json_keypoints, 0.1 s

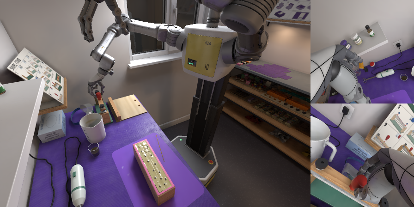R 624 -428 170, 0 0 -100, 97 -25 0, 26, tips 15 29 134, 26 71 136, 7 70 135, -11 44 71. L 675 -6 606, 0 0 -100, -100 0 0, 104, tips 9 10 133, 25 -112 135, 6 -113 135, -11 -113 131. Base. Camera 893 461 687, -54 -61 -58, -74 67 -1
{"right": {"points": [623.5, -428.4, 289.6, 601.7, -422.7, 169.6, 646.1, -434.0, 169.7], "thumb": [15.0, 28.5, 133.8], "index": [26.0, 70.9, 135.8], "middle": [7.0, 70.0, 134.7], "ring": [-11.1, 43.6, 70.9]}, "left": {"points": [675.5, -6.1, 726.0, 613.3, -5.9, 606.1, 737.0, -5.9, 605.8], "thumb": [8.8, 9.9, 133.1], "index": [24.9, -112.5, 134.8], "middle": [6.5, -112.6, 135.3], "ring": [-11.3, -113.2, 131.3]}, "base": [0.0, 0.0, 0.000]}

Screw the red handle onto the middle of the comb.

{"right": {"points": [623.3, -428.5, 288.8, 609.9, -423.7, 168.8, 637.3, -433.0, 168.8], "thumb": [16.0, 42.1, 130.9], "index": [24.6, 62.8, 133.8], "middle": [6.1, 64.9, 133.0], "ring": [-11.1, 43.6, 68.5]}, "left": {"points": [675.1, -6.6, 726.1, 613.1, -6.3, 606.2, 736.8, -6.3, 606.0]}}
